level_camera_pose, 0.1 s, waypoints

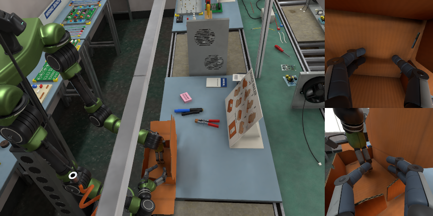R -151 1253 848, 55 4 84, 84 -6 -54, 37, tips 0 -28 146, 12 25 147, -12 28 147. L -148 1321 982, 7 100 -1, 6 1 100, 60, tips 0 39 146, 12 -38 146, -12 -38 146. Base. Camera 1342, -8 69 72, 99 11 0
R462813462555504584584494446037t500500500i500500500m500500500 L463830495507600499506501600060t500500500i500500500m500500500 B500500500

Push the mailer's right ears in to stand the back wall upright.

R463814462556503583583493444025t500506500i500495500m500492500 L463832495506600496506504600060t500499501i500496501
